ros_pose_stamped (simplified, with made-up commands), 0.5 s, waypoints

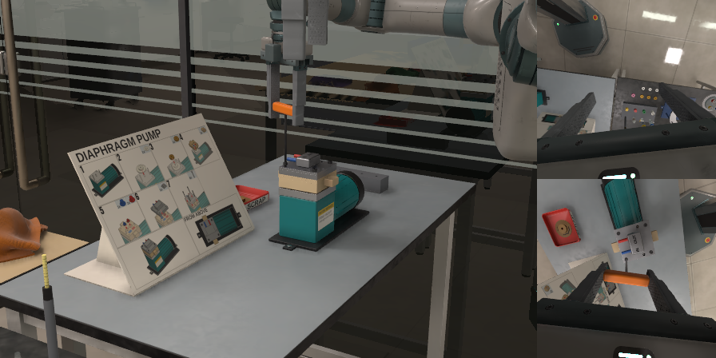R 558 -214 288, 0 0 -100, -75 66 0, 79. L 377 461 532, 0 0 -100, 0 100 0, 128. Base. Camera 198 1347 640, 24 -93 -30, -97 -25 0
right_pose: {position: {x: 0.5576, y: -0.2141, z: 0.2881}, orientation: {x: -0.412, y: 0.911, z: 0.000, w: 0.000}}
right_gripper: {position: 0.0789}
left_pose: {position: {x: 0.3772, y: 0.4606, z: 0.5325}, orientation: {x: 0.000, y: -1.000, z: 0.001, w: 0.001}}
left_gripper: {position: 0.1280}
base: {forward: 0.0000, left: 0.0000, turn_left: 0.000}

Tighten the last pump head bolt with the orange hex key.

right_pose: {position: {x: 0.5579, y: -0.2137, z: 0.2850}, orientation: {x: -0.412, y: 0.911, z: 0.000, w: 0.001}}
right_gripper: {position: 0.0692}
left_pose: {position: {x: 0.3769, y: 0.4607, z: 0.5325}, orientation: {x: 0.000, y: -1.000, z: 0.001, w: 0.001}}
base: {forward: -0.0001, left: 0.0001, turn_left: 0.000}
